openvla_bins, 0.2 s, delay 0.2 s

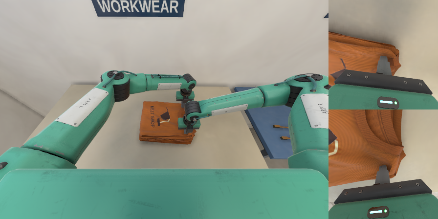R 129 133 656, 0 61 79, 100 -1 1, 0. L 132 -27 775, 0 60 80, 100 -1 0, 0. Base. Head 0 53. Camera 684, 0 -60 -80

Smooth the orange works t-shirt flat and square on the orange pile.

131 127 127 128 128 128 0 131 127 127 128 128 128 1 128 128 128 128 128
